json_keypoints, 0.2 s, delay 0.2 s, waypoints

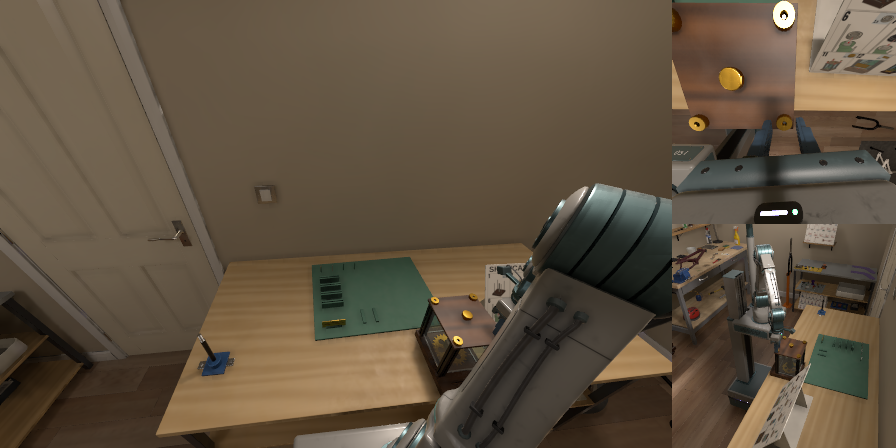R 315 -343 235, 0 0 -100, 11 -99 0, 34. Base. Camera 12 142 811, 83 -7 -55, -9 -100 0
{"arm": {"points": [314.2, -342.7, 354.6, 311.8, -316.3, 234.5, 317.6, -369.5, 234.7]}, "base": [0.0, 0.0, 0.000]}

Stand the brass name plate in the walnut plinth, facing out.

{"arm": {"points": [354.7, -292.0, 424.0, 333.1, -262.1, 303.8, 369.2, -327.6, 304.3]}, "base": [0.0, -0.1, 0.000]}
